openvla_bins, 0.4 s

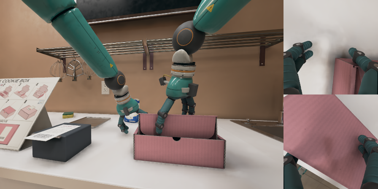R 106 86 333, -2 93 36, 83 -19 53, 119, tips 0 -68 146, 12 67 147, -12 70 146. L -25 145 474, 29 84 46, 96 -28 -9, 80, tips 0 49 145, 12 -48 147, -12 -48 147. Base. Head 9 2. Camera 1108, 0 -100 -3

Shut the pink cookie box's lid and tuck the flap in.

128 131 126 122 127 137 212 128 127 128 128 128 128 128 126 129 128 128 128 128 128 128 160 128 128 128 128 128 128 128 128 128 128 128 128 128 128
